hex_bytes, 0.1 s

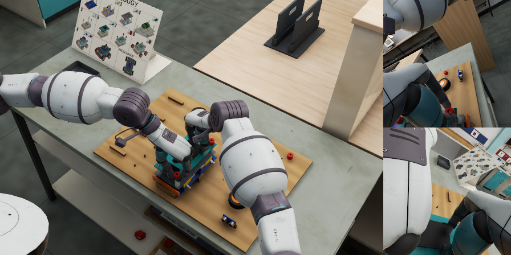R 14 1016 895, -2 100 2, -51 -3 86, 13, tips 21 34 153, 23 82 155, 8 54 93. L -45 1016 784, 7 100 -2, -95 7 29, 5, tips 27 -38 153, 24 -73 155, 9 -56 78. Base. Camera 1905, 0 72 69, 100 0 0

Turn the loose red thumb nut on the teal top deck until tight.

800800800800800800DCC800800800800800800800800800800800800800800800F2080080E8057FE7F1805800800800800800800
